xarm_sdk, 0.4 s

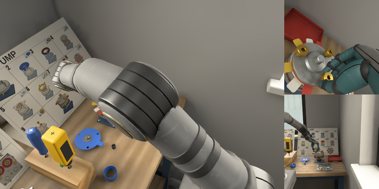R 479 -204 108, 0 0 -100, -36 -93 0, 11, tips 13 27 104, 20 50 105, 4 51 105. Base. Camera 143 204 638, 33 -64 -69, -90 -43 -3
arm.set_servo_cartesian([478.7, -204.3, 108.2, -179.9, 0.0, -20.8])
arm.set_gripper_position(117)
arm.move_thumb(13.2, 26.7, 104.5)
arm.move_index(19.7, 49.7, 105.2)
arm.move_middle(4.3, 51.1, 104.7)
base.move(0.0, 0.0, 0.0)

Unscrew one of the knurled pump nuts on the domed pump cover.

arm.set_servo_cartesian([477.4, -204.4, 108.1, -179.9, 0.1, 33.4])
arm.set_gripper_position(0)
arm.move_thumb(14.0, 43.1, 98.6)
arm.move_index(18.8, 42.4, 102.7)
arm.move_middle(4.4, 45.1, 102.3)
